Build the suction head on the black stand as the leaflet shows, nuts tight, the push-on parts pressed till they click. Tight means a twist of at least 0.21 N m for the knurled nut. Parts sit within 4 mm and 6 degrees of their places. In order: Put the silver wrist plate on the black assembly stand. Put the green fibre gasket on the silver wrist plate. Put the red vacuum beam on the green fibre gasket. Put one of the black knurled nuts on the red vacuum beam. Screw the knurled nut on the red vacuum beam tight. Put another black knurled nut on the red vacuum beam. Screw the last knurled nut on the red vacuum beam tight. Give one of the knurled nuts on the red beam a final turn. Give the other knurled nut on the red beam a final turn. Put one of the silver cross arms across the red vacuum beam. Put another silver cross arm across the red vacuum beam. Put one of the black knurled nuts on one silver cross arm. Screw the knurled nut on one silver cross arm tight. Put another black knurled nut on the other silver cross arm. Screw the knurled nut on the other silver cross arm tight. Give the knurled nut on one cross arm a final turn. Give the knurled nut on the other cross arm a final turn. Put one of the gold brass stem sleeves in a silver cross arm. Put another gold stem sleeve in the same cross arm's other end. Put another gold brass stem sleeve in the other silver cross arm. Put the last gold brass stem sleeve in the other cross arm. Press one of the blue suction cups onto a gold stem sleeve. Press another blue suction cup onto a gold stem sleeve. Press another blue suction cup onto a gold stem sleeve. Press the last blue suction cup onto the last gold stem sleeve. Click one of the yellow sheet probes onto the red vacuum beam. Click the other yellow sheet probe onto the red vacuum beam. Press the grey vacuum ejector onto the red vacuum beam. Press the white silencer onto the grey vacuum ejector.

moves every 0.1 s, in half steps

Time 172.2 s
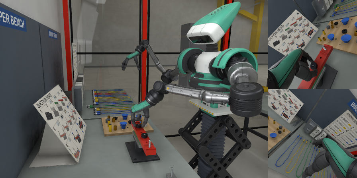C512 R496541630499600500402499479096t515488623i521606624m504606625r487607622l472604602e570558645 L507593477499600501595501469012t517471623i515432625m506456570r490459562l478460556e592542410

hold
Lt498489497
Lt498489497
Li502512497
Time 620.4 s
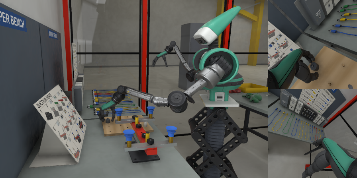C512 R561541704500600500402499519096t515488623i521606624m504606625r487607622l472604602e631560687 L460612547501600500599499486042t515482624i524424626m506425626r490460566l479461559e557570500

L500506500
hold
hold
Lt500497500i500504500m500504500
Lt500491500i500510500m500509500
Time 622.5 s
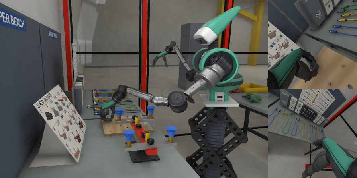C512 R561541704500600500402499519096t515488623i521606624m504606625r487607622l472604602e631560687 L460609547500600500599500486022t515472624i524435625m506435625r490459558l479459553e557570499

L514424501
L533410498r499499499l500499499
L555412486
L571424470501500498500
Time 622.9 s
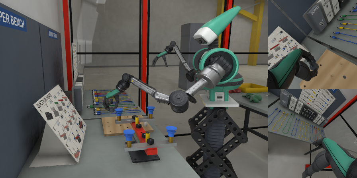C512 R561541704500600500402500519096t515488623i521606624m504606625r487607622l472604602e631560687 L467594546499600500599501486022t515472624i524435625m507435625r490458557l478458552e557568494

L577436450r500499499l500500499
L576444436
L574452426e542488421
L572458422
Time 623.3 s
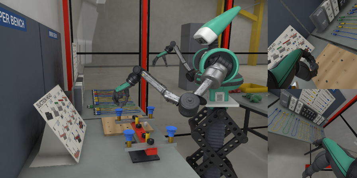C512 R561541704500600500402499519096t515488623i521606624m504606625r487607622l472604602e631560687 L484581532499600500599501487022t515472624i524435625m507435625r490457556l478458551e566568479

L570464415
L566470410
L563476407
L562480406
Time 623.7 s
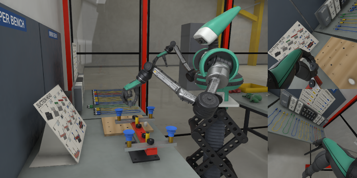C512 R561541704499600500402499519096t515488623i521606624m504606625r487607622l472604602e631560687 L497575513499600501599501487022t515473624i524435625m507435625r490457556l478458551e579563462

L559484403e587474442
L556490401e587494463
L550498398e582518485
L544506396
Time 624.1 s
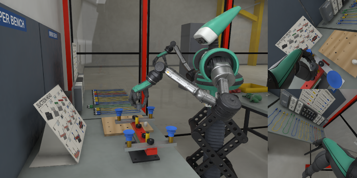C512 R561541704499600500402499519096t515488623i521606624m504606625r487607622l472604602e631560687 L508573492500600501599501486022t515473624i524435625m507435625r490457556l478458551e597562453

L536516393
L529528392
L512548401
L495560415
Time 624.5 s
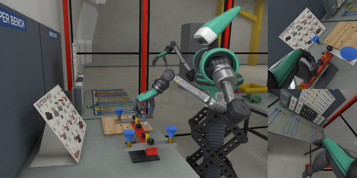C512 R561541704499600500402499519096t515488623i521606624m504606625r487607622l472604602e631560687 L512580471500600501599500487022t515473624i524435625m507435625r490457556l478458551e609569456

L484560440
L481548466
L486528486
hold
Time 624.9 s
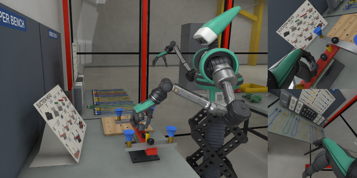C512 R561541704500600500402499519096t515488623i521606624m504606625r487607622l472604602e631560687 L509589464501600501599499487022t515473624i524435625m507435625r490457556l478458551e610571457

hold
Lt502483495i499508498
hold
hold
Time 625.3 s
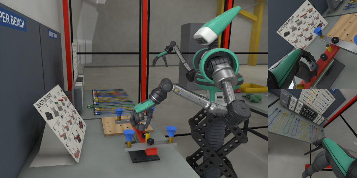C512 R561541704500600500402499519096t515488623i521606624m504606625r487607622l472604602e631560687 L509589464500600500599500487022t515472624i524435625m507435625r490457556l478458551e610571457

hold
L502502501499500502500
L502504501496502502500
L502506501496502502500
L500506500
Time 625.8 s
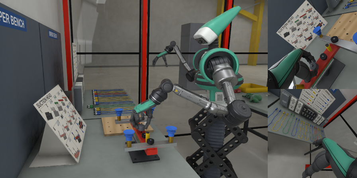C512 R561541704500600500402499519096t515488623i521606624m504606625r487607622l472604602e631560687 L509589464499600499599500486022t515472624i524435625m507435625r490457556l478458551e611571457

L500506500
L500506500
L500506500
L500508500
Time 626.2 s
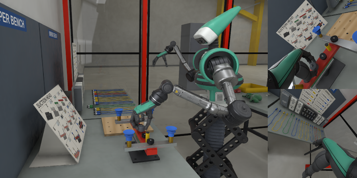C512 R561541704499600500402499519096t515488623i521606624m504606625r487607622l472604602e631560687 L509590465499600498599501486022t515472624i524435625m507435625r490457556l478458551e611571458

L498510499
L498508499
L500506500
L499506502
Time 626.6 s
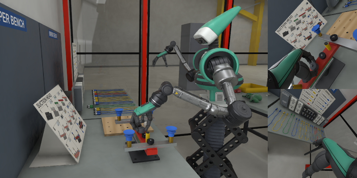C512 R561541704500600500402499519096t515488623i521606624m504606625r487607622l472604602e631560687 L509592464499600498599501486022t515472624i524435625m507435625r490457556l478458551e612572458

L499508502
L500510500
hold
L497500500
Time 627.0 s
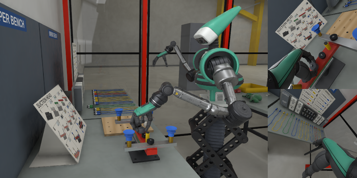C512 R561541704499600500402499519096t515488623i521606624m504606625r487607622l472604602e631560687 L509592464499600498599501486022t515472624i524435625m507435625r490457556l478458551e612572458

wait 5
Lt502488497i499506499m499504499
L499502502t500496500i500502500m500501500
Lt500501500i500499500m500499500
Lt500501500i500498500
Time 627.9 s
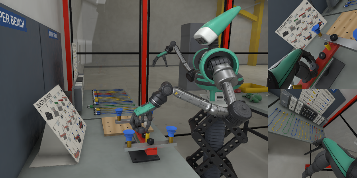C512 R561541704499600500402499519096t515488623i521606624m504606625r487607622l472604602e631560687 L509592464499600498599501486025t515475624i524435625m506434625r490457556l478458551e612572458

Lt500501500i500498500m500498500
L500500500t500502500i500497500m500497500
Lt500504500i500495500m500494500r500501502l500501501
Lt501505500i500495500r500501504l500501504
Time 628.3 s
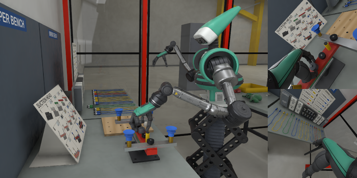C512 R561541704500600500402499519096t515488623i521606624m504606625r487607622l472604602e631560687 L509593464499600498599501486031t515477624i524431625m506431625r490458556l478459551e612572458

Lt500502500l500501503
Lm500498500r500501506l501501505
hold
Lr500501505l500500503
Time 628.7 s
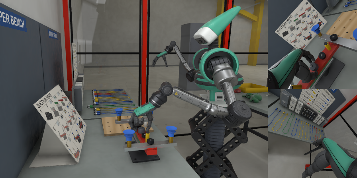C512 R561541704500600500402499519096t515488623i521606624m504606625r487607622l472604602e631560687 L509593464499600498599501486037t515479624i524428625m506427625r490459563l478460557e612572458

Lr500500502l500500502
Lr500500502
hold
L500494500t500499500i499501500l501501501
L500474500t501495500i499503500m500502500
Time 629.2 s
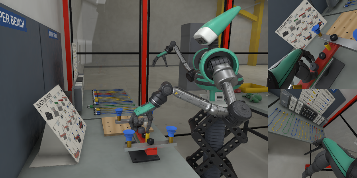C512 R561541704500600500402499519096t515488623i521606624m504606625r487607622l472604602e631560687 L509592464499600498599501486036t515479624i524428625m506427625r490460566l479461559e612572458

L500448500t500499500i500501500
L502420501
L502404507
L504402524
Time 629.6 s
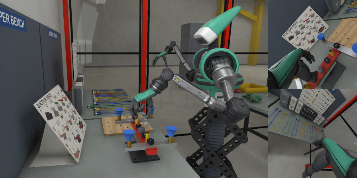C512 R561541704500600500402499519096t515488623i521606624m504606625r487607622l472604602e631560687 L509575465499600498599501486034t515478624i524429625m506429625r490460566l479461559e607567455

L506418546500504500500
L510446576500508500500
L513472598501512498500
L514488610501514498500
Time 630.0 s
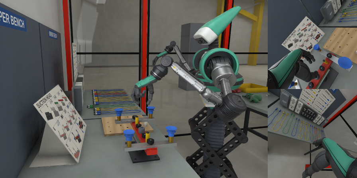C512 R561541704500600500402499519096t515488623i521606624m504606625r487607622l472604602e631560687 L511565480499600498598501481034t515478624i524429625m506429625r490460566l479461559e602562452

L512498611501514498500
L511508610503514500500e479476491
L512516608503514500500e478474492
L513528607502514501500
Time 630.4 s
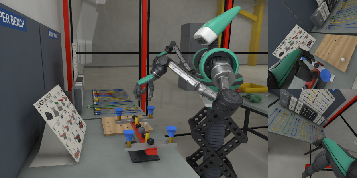C512 R561541704500600500402500519096t515488623i521606624m504606625r487607622l472604602e631560687 L514566503500600499596500471034t515478624i524429625m506429625r490460566l479461559e597557451

L512536603502514501500
L511552597503514500500
L509564590503514500500
L507580576503514500500
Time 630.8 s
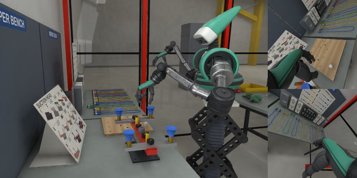C512 R561541704500600500402499519096t515488623i521606624m504606625r487607622l472604602e631560687 L517578525500600499592500460034t515478624i524429625m506429625r490460566l479461559e591555452

L505592561503514500500
L503602541502512501500
L502600523502508501500
L501584508502504501500
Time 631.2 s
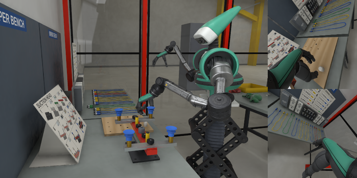C512 R561541704500600500402499519096t515488623i521606624m504606625r487607622l472604602e631560687 L518598533500600500589500454034t515478624i524429625m506429625r490460566l479461559e592563456

L500560503
L500532500
hold
hold
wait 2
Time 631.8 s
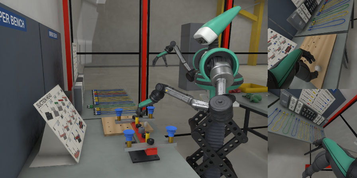C512 R561541704500600500402499519096t515488623i521606624m504606625r487607622l472604602e631560687 L518604533500600500589500454034t515478624i524429625m506429625r490460566l479461559e594565457

hold
hold
L500516500
L502530501
L503538500
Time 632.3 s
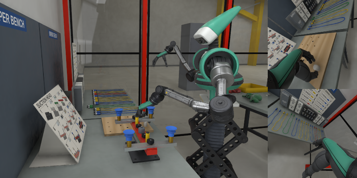C512 R561541704500600500402499519096t515488623i521606624m504606625r487607622l472604602e631560687 L518608533500600500589500454034t515478624i524429625m506429625r490460566l479461559e595566457

L500534500500502500500
L498520499
L500506500
hold
hold
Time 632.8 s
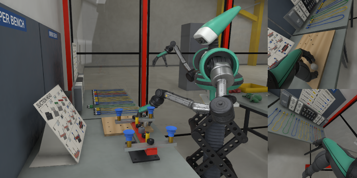C512 R561541704500600500402499519096t515488623i521606624m504606625r487607622l472604602e631560687 L518612533500600500588500453034t515478624i524429625m506429625r490460566l479461559e596567457

Lt500495500i500506500m500505500
Lt500489500i500511500m500511500
Lt500496500i500504500m500503500
Lt500494499i499503499m500502499r500500499
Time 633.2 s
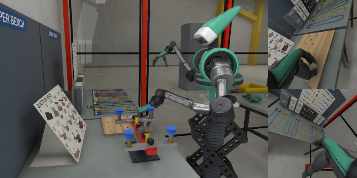C512 R561541704500600500402499519096t515488623i521606624m504606625r487607622l472604602e631560687 L518612533500600500588500453019t515471625i524437626m506436625r490460566l479461559e596567457

Lt501489497i499506498m500504498r500500497l500500498
Lt501484496i499509498m500508498l501500497
L502494501r500500497
L502474501t501489497i499507498m500505499r500500497l501499497
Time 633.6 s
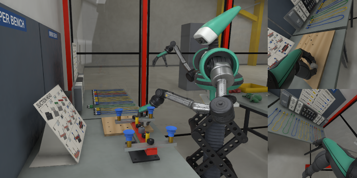C512 R561541704500600500402499519096t515488623i521606624m504606625r487607622l472604602e631560687 L518611533500600500588500453015t515467624i524438625m507438625r490460563l479461556e596567457

L501448498500498500500t501492497i499505498m499504498r500500497
L498418496r500500497l500500498
L498398493501498498500m500503499r500500497l500500498
L497390482501496498500t502490497m500503499l500500498
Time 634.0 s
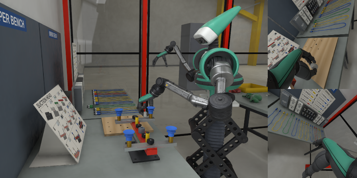C512 R561541704500600500402499519096t515488623i521606624m504606625r487607622l472604602e631560687 L518596532500600500589500454015t515468624i524438625m506438624r490460559l479460554e592563456

L497390466498494499500t502489497i499506499m500504499r500499498l500499498
L495398449498494499500t502487496i499507498m500505498e492458478
L494406435500494500500i498508498r500499498l500499499e508462478
L492424418501494498500t501487496m500506497r499499499l500499499e524476481
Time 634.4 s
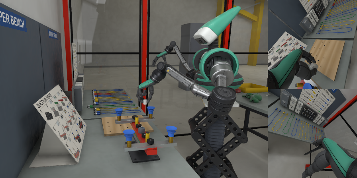C512 R561541704500600500402500519096t515488623i521606624m504606625r487607622l472604602e631560687 L517575522500600500591500458015t515468623i524438625m506438624r490459557l479459552e591555451

L489438406501494498500m500506498e530494489
L488458395498494499500r500499499e531514497
L486472388498492499500
L486490385498492499500
